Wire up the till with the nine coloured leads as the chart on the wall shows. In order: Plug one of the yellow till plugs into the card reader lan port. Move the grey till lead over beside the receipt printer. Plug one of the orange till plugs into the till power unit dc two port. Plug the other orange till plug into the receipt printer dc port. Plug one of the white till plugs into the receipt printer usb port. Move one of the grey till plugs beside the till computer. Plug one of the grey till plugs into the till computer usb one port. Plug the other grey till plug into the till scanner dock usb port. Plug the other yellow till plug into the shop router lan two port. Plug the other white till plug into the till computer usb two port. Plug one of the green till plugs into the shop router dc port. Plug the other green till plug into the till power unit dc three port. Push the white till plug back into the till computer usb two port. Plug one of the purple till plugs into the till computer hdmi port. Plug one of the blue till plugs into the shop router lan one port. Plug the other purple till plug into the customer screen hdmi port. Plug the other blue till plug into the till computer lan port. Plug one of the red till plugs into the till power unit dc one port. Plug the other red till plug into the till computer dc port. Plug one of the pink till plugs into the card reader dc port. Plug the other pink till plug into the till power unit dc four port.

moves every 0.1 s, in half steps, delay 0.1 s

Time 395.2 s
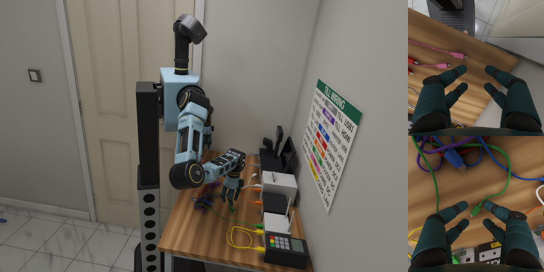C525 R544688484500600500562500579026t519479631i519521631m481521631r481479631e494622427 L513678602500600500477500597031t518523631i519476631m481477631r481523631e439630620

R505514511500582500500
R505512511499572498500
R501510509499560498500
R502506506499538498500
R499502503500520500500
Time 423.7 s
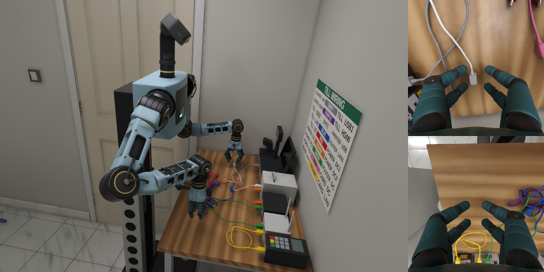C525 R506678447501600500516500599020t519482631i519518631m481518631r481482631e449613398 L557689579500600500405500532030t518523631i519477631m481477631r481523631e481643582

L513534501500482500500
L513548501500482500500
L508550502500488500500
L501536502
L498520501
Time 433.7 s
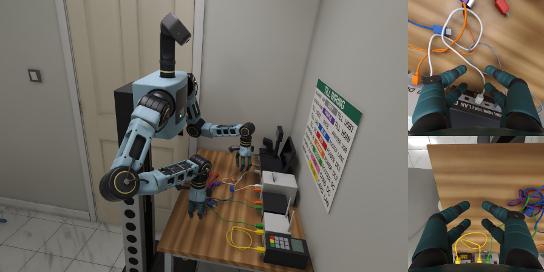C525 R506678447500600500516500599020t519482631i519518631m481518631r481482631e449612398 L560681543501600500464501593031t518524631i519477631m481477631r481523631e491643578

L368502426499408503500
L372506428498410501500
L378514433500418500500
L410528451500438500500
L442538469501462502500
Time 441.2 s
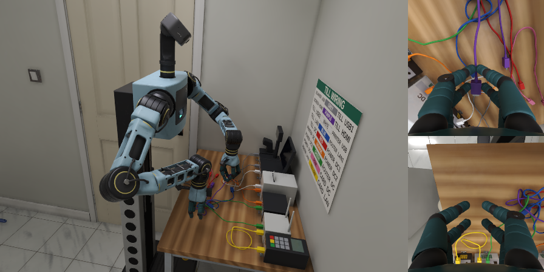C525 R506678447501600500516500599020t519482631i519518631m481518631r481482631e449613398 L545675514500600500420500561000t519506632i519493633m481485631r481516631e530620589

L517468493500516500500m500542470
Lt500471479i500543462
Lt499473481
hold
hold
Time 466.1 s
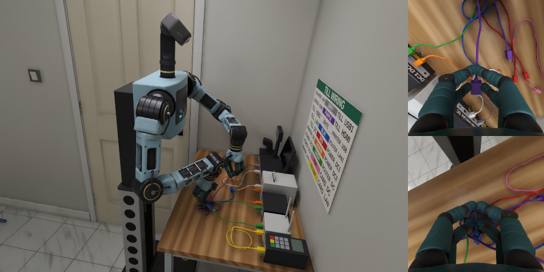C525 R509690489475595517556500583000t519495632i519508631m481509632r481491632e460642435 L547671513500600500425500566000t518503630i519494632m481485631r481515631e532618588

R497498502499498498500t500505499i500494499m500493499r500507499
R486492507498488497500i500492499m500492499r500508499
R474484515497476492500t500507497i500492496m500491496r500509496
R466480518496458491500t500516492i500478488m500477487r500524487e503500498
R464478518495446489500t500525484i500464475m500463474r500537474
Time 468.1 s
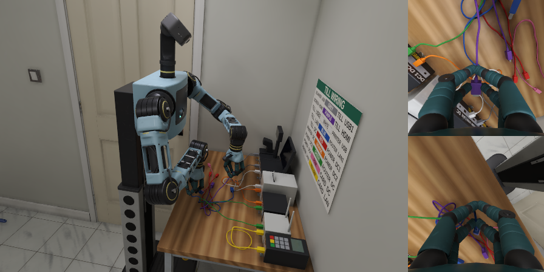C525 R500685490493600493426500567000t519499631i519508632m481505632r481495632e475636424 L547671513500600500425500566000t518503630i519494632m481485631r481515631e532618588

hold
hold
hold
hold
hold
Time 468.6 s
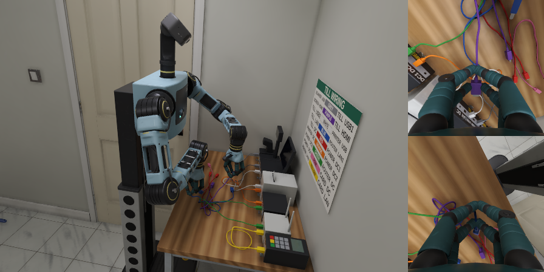C525 R500685490493600493425500566000t519499631i519508632m481505632r481495632e475636424 L547671513500600500425500566000t518503630i519494632m481485631r481515631e532618588

hold
hold
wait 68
L505492511
R500500500 L510486522
R503500501 L514482531
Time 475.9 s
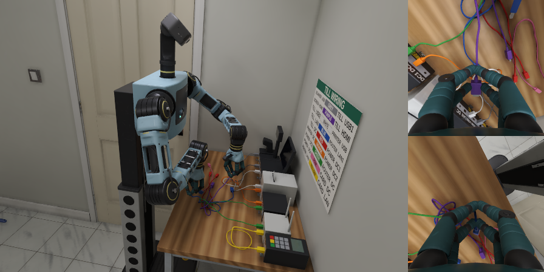C525 R500685490493600493425500566000t519499631i519508632m481505632r481495632e475636424 L548670514500600500425500566000t518503630i519494632m481485631r481515631e532618589

L518480536
R503500501 L519480538e503478529
R503500501 L519478538
R504502499 L518480536
L519478535
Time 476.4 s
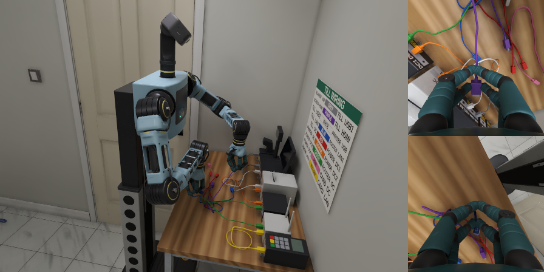C525 R501685490493600493425500566000t519499631i519508632m481505632r481495632e475636424 L552666522500600500425500566000t518503630i519494632m481485631r481515631e532614595

R502500499 L518480536
R502500499 L516480533
L510486522
R500500500
L501498504
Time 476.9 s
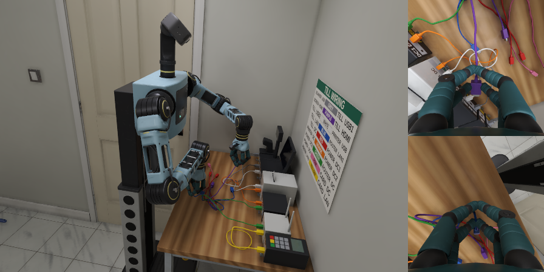C525 R502685490493600493425500566000t519499631i519508632m481505632r481495632e476636424 L555663527500600500425500566000t518503630i519494632m481485631r481515631e531611600

hold
hold
hold
hold
hold
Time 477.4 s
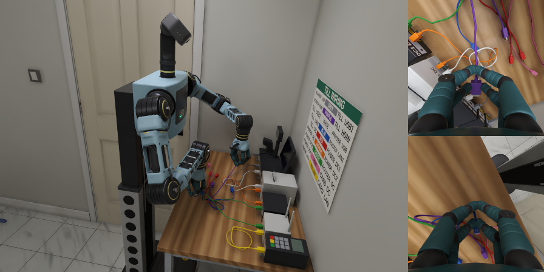C525 R502685490493600493425500566000t519499631i519508632m481505632r481495632e476636424 L556663528500600500425500566000t518503630i519494632m481485631r481515631e531611600

hold
hold
hold
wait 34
Le498506497
L499498498e483530490
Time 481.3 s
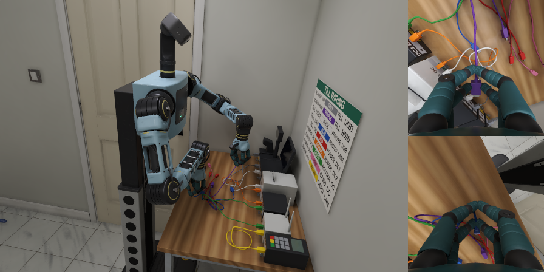C525 R502685490493600493425500566000t519499631i519508632m481505632r481495632e476636424 L556663528500600500425500566000t518503630i519494632m481485631r481515631e531611600

Le467554481
Le455570470
Le448576463
Le444574458
L497500502e456556465
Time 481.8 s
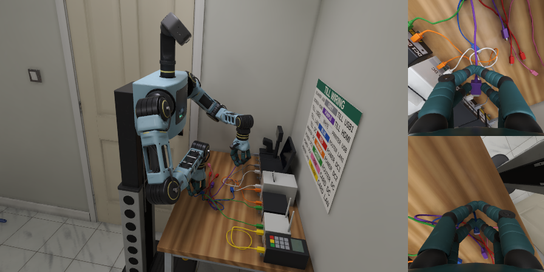C525 R502685490493600493425500566000t519499631i519508632m481505632r481495632e476636424 L556663527500600499425500566000t518503630i519494632m481485631r481515631e523624594

Le474532477
hold
hold
hold
hold
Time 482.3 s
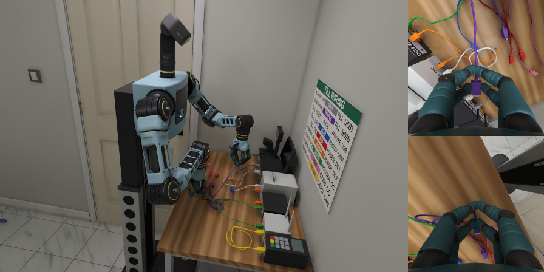C525 R502685490493600493425500566000t519499631i519508632m481505632r481495632e476636424 L556663528500600500425500566000t518503630i519494632m481485631r481515631e519628592

L500500514e503488518
L501500529e506478537
L504500544502498499500e509468552
L506498551500496500500e507464556
L509498555500496500500e500468553
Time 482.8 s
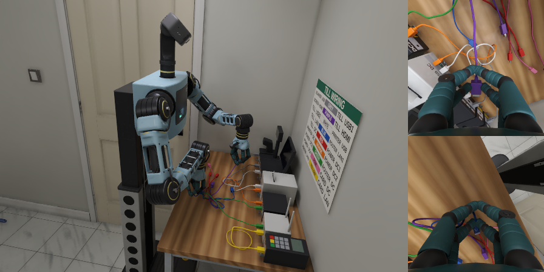C525 R502685490493600493425500566000t519499631i519508632m481505632r481495632e476636424 L556663533501600500424500565000t518503630i519494632m481485631r481515631e520624599

L509498555500496500500
L508498553500496500500
L506498551
L508498550501496502500
L507498546
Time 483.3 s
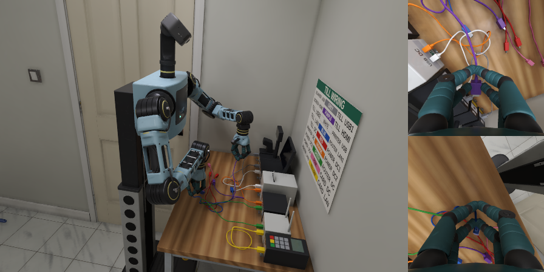C525 R502685490493600493425500566000t519499631i519508632m481505632r481495632e476636424 L559663544500600500423500563000t518503630i519494632m481485631r481515631e518620608

L506498533
hold
hold
L497500499
hold
hold
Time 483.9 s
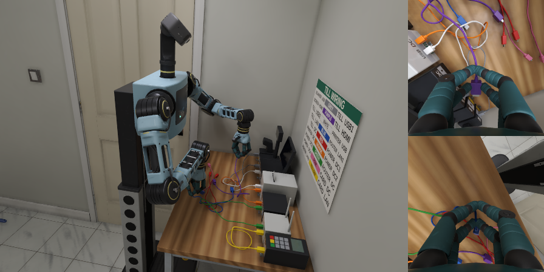C525 R502685490493600493425500566000t519499631i519508632m481505632r481495632e476636424 L559663548500600500422499563000t518503630i519494632m481485631r481515631e517618611

hold
hold
L496498498
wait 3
L500510500499516498500
L502524503499534498500
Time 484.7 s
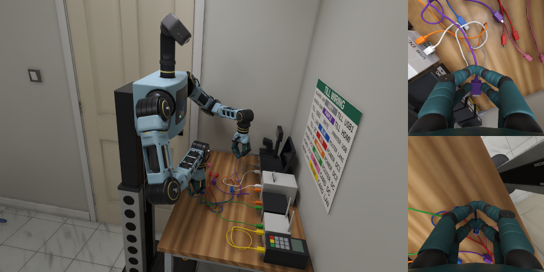C525 R502685490493600493425500566000t519499631i519508632m481505632r481495632e476636424 L559663548500600500423500564000t518503630i519494632m481485631r481515631e517618611

L503538505500554500500
L505546507500568500500
L506552508500578500500
L506552508500578500500
L505546507500570500500
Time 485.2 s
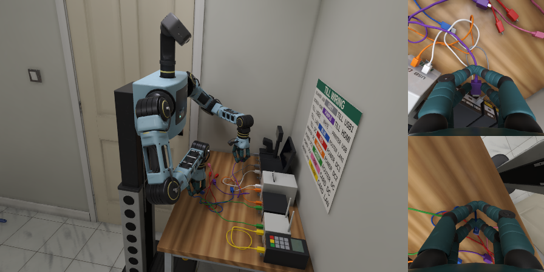C525 R502685490493600493425500566000t519499631i519508632m481505632r481495632e476636424 L561673550500600500460500592000t518503630i519494632m481485631r481515631e517617612

L503538505499558498500
L501524504499538498500
hold
hold
hold
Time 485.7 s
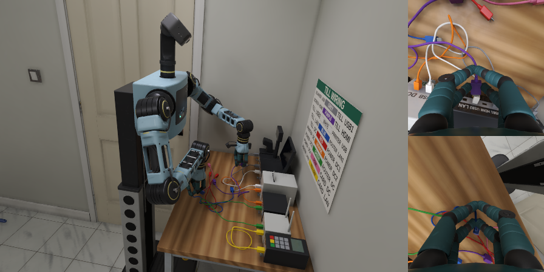C525 R502685490493600493425500566000t519499631i519508632m481505632r481495632e476636424 L561678550500600500486500599000t518503630i519494632m481485631r481515631e517617612

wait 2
L499498498e484528484
Le464554469
Le446576450
L497500499e437582437
Le435582423
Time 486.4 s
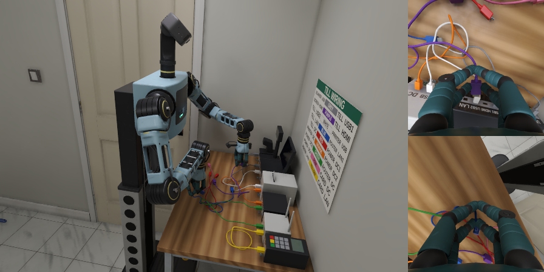C525 R502685490493600493425500566000t519499631i519508632m481505632r481495632e476636424 L562678550500600499486501599000t518503630i519494632m481485631r481515631e509627606

Lt500473482e434578412
Le436570401
Le439558391
L494500502e447544396
Le466526426
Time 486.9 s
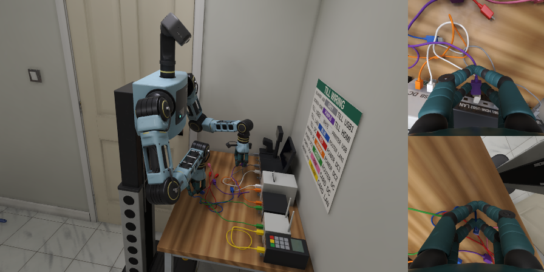C525 R502685490493600493425500566000t519499631i519508632m481505632r481495632e476636424 L562678550500600499486501599000t518503630i519494632m481485631r481515631e497640587

hold
hold
L498500501
L498500501502500499500
hold
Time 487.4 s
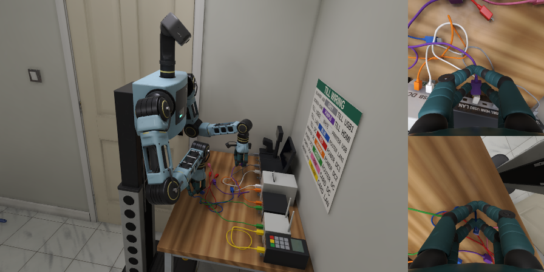C525 R502685490493600493425500566000t519499631i519508632m481505632r481495632e476636424 L561678550500600500486500599000t518503630i519494632m481485631r481515631e494642582

L499500503
L503504518500508500500
L508510540500518500500
L521520566501530502500
L533530579503538501500
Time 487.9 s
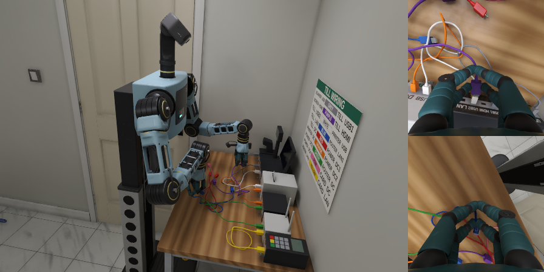C525 R502685490493600493425500566000t519499631i519508632m481505632r481495632e476636424 L563680555500600500494500600000t518503630i519494632m481485631r481515631e495641586

L552540571502536499500
L565546552500530500500
L568544528499520498500
L558536511501514497500
L538522503
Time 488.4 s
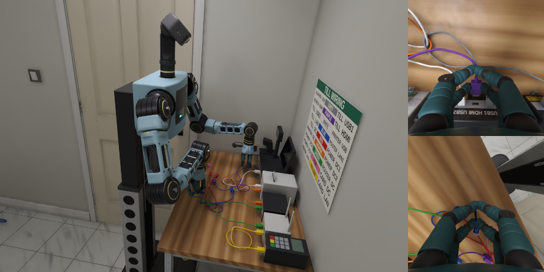C525 R502685490493600493425500566000t519499631i519508632m481505632r481495632e476636424 L575689566499600500514500599000t518503630i519494632m481485631r481515631e503637590

hold
hold
L499498498
L499498498500500500500
hold
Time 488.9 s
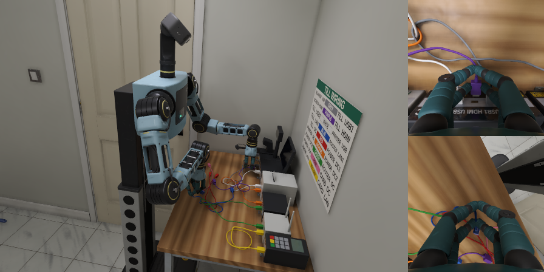C525 R502685490493600493425500566000t519499631i519508632m481505632r481495632e476636424 L578690566500600501515499599000t518503630i519494632m481485631r481515631e505637590

hold
hold
L508498497499500506500
L515496494498500508500
L520496494498500508500
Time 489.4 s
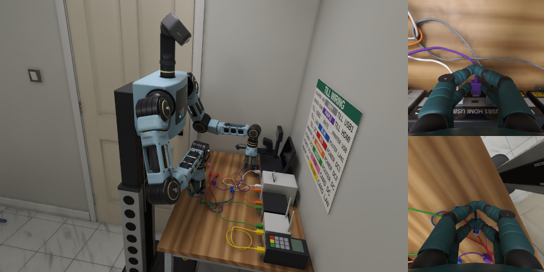C525 R502685490493600493425500566000t519499631i519508632m481505632r481495632e476636424 L579690565498600500515500599000t518503630i519494632m481485631r481515631e507636589

L517496493
hold
L503496498
hold
hold
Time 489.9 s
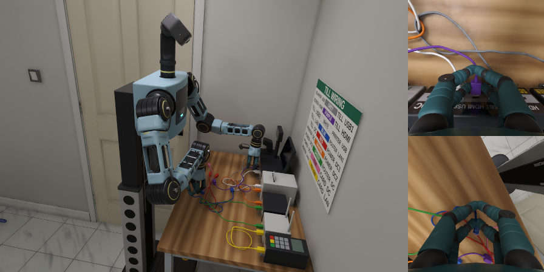C525 R502685490493600493425500566000t519499631i519508632m481505632r481495632e476636424 L581689564496600500515501599000t518503630i519494632m481485631r481515631e510635587

hold
hold
L500500500
L500502500
L503502498
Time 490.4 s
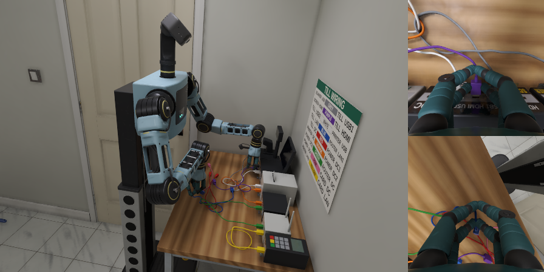C525 R502685490493600493425500566000t519499631i519508632m481505632r481495632e476636424 L581690565496600500515501599000t518503630i519494632m481485631r481515631e511635587

L506500498
L506500498
L506500498
L506500498
L507498500
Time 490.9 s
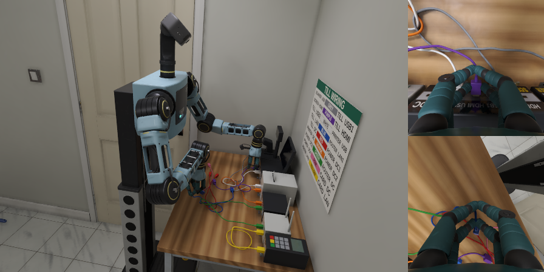C525 R502685490493600493425500566000t519499631i519508632m481505632r481495632e476636424 L583690564496600500515501599000t518503630i519494632m481485631r481515631e512634587

hold
L504500499
hold
hold
hold
L506500498
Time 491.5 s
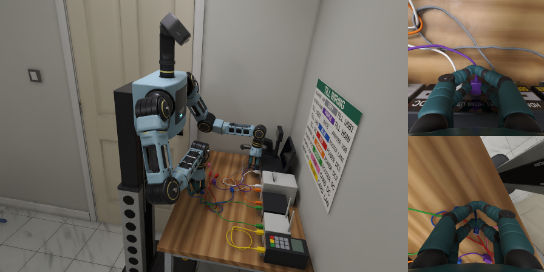C525 R502685490494600493425500566000t519499631i519508632m481505632r481495632e476636424 L583690564495600500515501599000t518503630i519494632m481485631r481515631e513634586

L509500499
L513500498
L515500497
L518498497
L519500496
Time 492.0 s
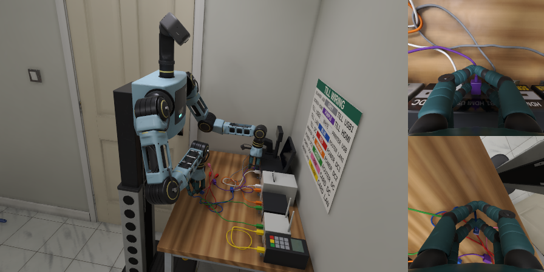C525 R501685490494600493425500566000t519499631i519508632m481505632r481495632e476636424 L584690564495600500515501599000t518503630i519494632m481485631r481515631e514634586

L522500497
L519500496
hold
hold
hold
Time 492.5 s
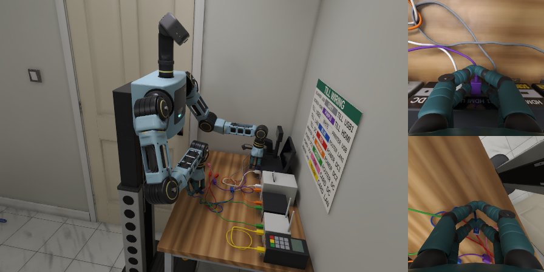C525 R501685490494600493425500566000t519499631i519508632m481505632r481495632e476636424 L585690564495600500515501599000t518503630i519494632m481485631r481515631e515633585

hold
hold
hold
hold
hold
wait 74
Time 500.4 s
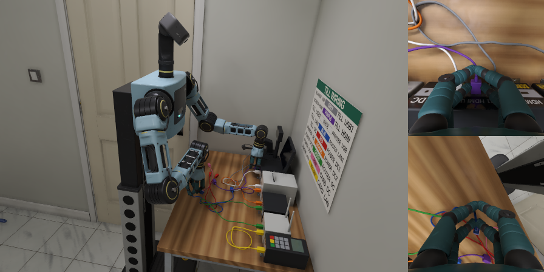C525 R501685490494600493425500566000t519499631i519508632m481505632r481495632e476636424 L585690564495600500515501599000t518503630i519494632m481485631r481515631e515633585

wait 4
R505494497507520493500 L507500500t500474482i500542464m500541471r500459471
R503490493515540483500 L500500500t500485490i500530478m500531482r500468482
R502484492521560474500e432488462 L497498499t500504498i500505494m500510495r500489495
R499482491523570467500e422486461 Lt500516501i500486499m500495500r500504500
R499482491519576465500e423490473 Lt500516502i500483499m500494500r500506500
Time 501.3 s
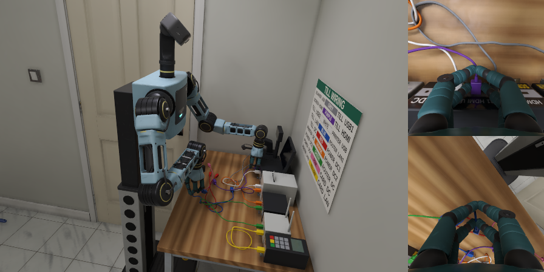C525 R502683489508600504451501587000t519499631i519508632m481505632r481495632e467634419 L585690564495600500515501599007t518513630i519490630m481484631r481517631e514633586

R499484491514580468500e430494487 Li500484501m500493501
R503488493508584473500 Li500492500m500492501r500506500
R505492494504586478500 L498496501i500498500m500491501r500506500
R507494495499588481500 L493476500501498497500m500491501r500507501
R507496493499588484500 L481454501501494494500m500490501r500507501e477510506
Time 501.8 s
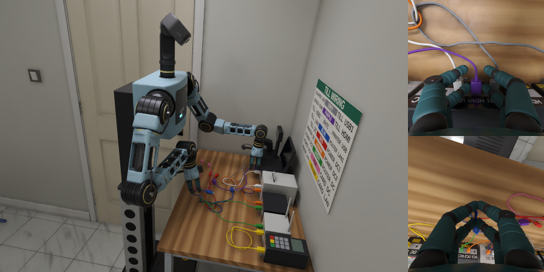C525 R503681488525597499503500600000t519499631i519508632m481505632r481495632e455635421 L585689564496600500515501599026t518521631i519478631m481481630r481519630e514634586

R507496493497588485500 L454438493502472492500r500506501
R508498490496588488500 L424432489503446493500m500499501r500500501
R508504487497588492500 L403442482502424496500m500503500r500497500
R510512483498590497500 L394456476502412499500m500504500
R514518478500590500500 L393472469500406500500m500503500
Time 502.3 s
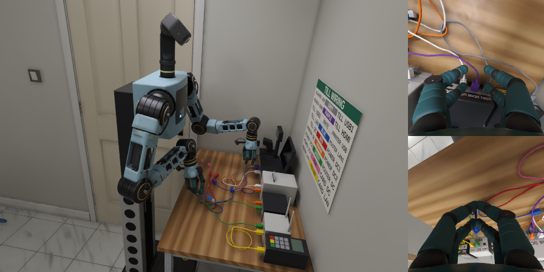C525 R506681485526595480562500579000t519499631i519508632m481505632r481495632e449640433 L571677561501600501479500598026t518521631i519479631m481477631r481522631e500640586

R516520477501588502500 L398482461498404501500m500502500
R515520475502582503500 L404488452499402503500
R512516479504570502500 L407494443499402503500e414516421
R506512484503548501500 L410498436501402502500e414508414
L413500431501404502500
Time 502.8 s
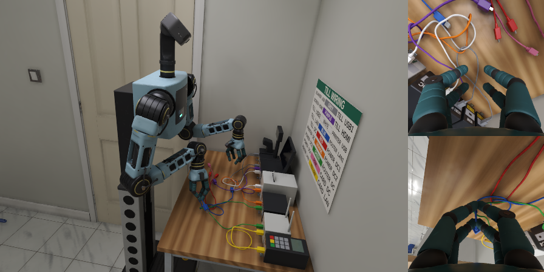C525 R508685481510595472594500535000t519499631i519508632m481505632r481495632e447642445 L551675552501600500422500562026t518521631i519479631m481479631r481521631e482644572

L415504427500404500500
L417508426500404500500e416486432
R498498501500500500500 L422522423500406500500e425484459
L428534421500410500500e441486485
L443544428500424500500e457490498
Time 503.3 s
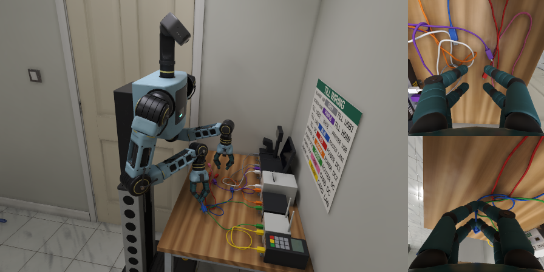C525 R508685480509596472595500531000t519499631i519508632m481505632r481495632e447642446 L535678536500600501400500499026t518521631i519479631m481479631r481521631e465642561

L458542439497440499500e472494502
L474530462497462499500e485496503
L486516480
hold
hold
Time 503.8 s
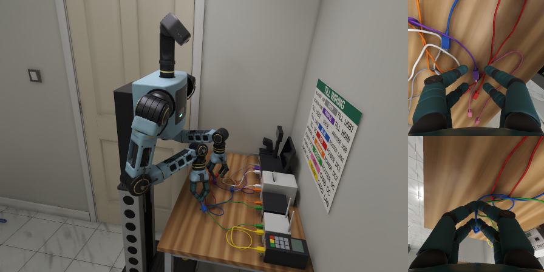C525 R508685480509596472595500531000t519499631i519508632m481505632r481495632e447642446 L529683528500600501404501472026t518521631i519479631m481479631r481521631e461641561

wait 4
L501500502
hold
hold
hold
R498502497512510499500
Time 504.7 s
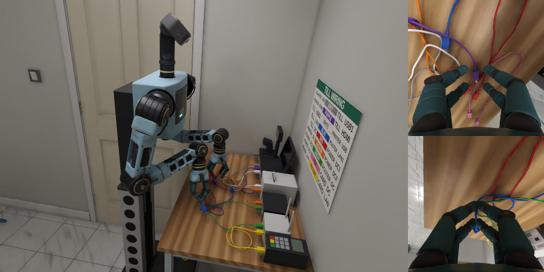C525 R508685480509596472595500531000t519499631i519508632m481505632r481495632e447642446 L530684528500600500404500472026t518521631i519479631m481479631r481521631e462641561

R498506494524520500500
R496508491536528499500
R495508489542530498500
R495510489545530495500
R495512489547526494500
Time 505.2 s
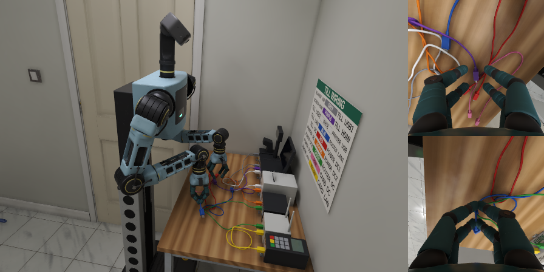C525 R508687479507600494599494514000t519499631i519508632m481505632r481495632e439639444 L530684528500600500404500472026t518521631i519479631m481479631r481521631e462641561

R492516488549522493500
R492518488550518492500
R492518488549514490500
R494514487545512491500
R496510491531508493500
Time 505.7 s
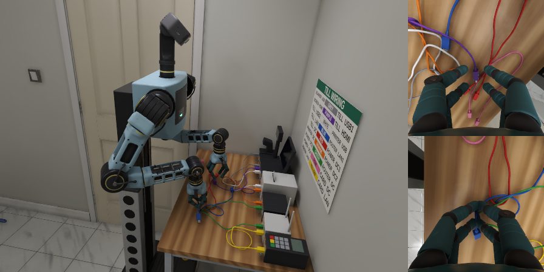C525 R507690478513595527599487498000t519499631i519508632m481505632r481495632e428633438 L530684528500600500404500472026t518521631i519479631m481479631r481521631e462641561

hold
hold
hold
hold
hold
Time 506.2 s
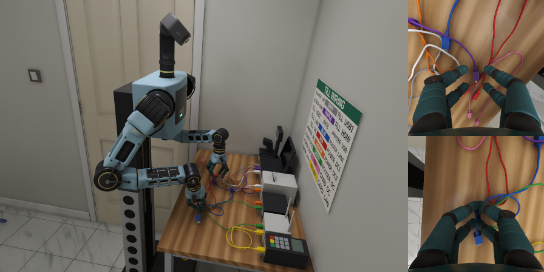C525 R506691477515593534599486495000t519499631i519508632m481505632r481495632e426631436 L530684528500600500404501472026t518521631i519479631m481479631r481521631e462641561

Rt500527480i500459466m500461467r500539467
Rt500513490i500474482m500476483r500524483
Rt500491498i500499495m500502496r500498496
Rt500482500i500514499m500516499r500484499
Rt500483501m500518500r500482500
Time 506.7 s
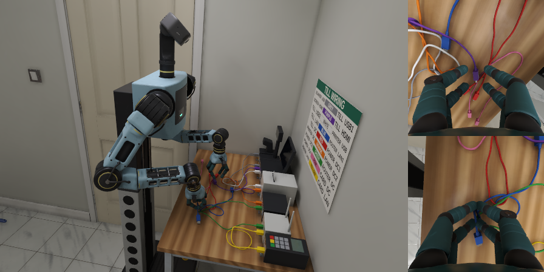C525 R506691477515593534599486495002t519490630i519509629m481509630r481491630e426631436 L530684528500600500404501472026t518521631i519479631m481479631r481521631e462641561

Rm500517501r500484501
Rm500507500r500493500
Rm500501500r500499500
hold
hold
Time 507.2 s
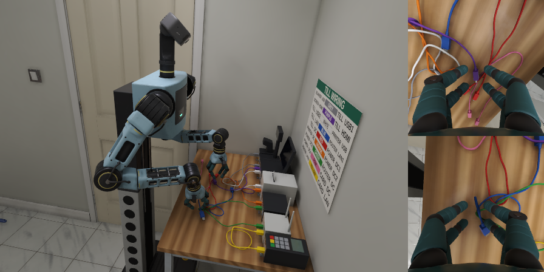C525 R506691477515593534599486495026t519479631i519521631m481523631r481477631e426631436 L530684528500600500404501472026t518521631i519479631m481479631r481521631e462641561

Rr500501500
hold
hold
hold
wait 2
R505498494502486510500
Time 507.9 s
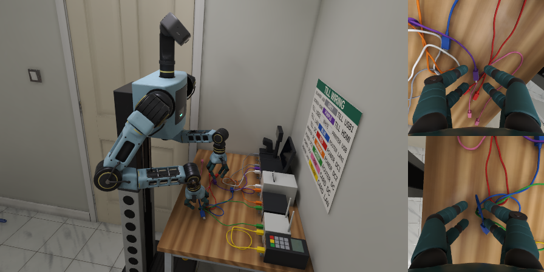C525 R506691477515593534599486495026t519479631i519521631m481522631r481478631e426631436 L530684528500600500404501472026t518521631i519479631m481479631r481521631e462641561

R513496486502472520500
R521496481502460528500
R526496477503456532500
R524500478501456533500
R521506481500456534500
